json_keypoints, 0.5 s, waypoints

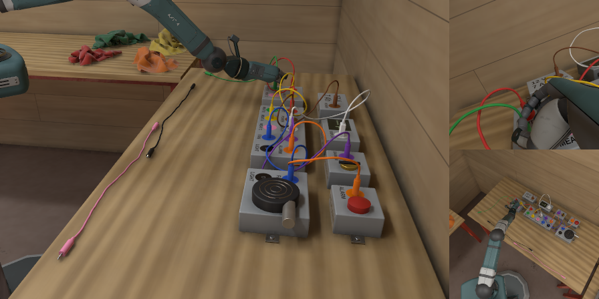R 829 -281 79, 84 27 -47, 31 -95 0, 0, tips 19 37 106, 20 52 107, 7 44 64. Base. Camera -84 -1176 481, 55 70 -46, 79 -61 0
{"arm": {"points": [728.6, -313.4, 135.8, 826.4, -271.5, 79.4, 832.6, -290.5, 79.4], "thumb": [18.6, 37.3, 105.6], "index": [19.7, 52.1, 107.4], "middle": [6.7, 44.3, 64.4]}, "base": [0.0, 0.0, 0.000]}

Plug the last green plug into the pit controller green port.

{"arm": {"points": [729.0, -313.0, 133.1, 824.9, -265.8, 76.3, 834.5, -295.4, 76.4], "thumb": [17.8, 28.8, 106.4], "index": [17.6, 66.0, 108.0], "middle": [5.7, 43.5, 74.2]}, "base": [-1.4, 0.0, 0.000]}
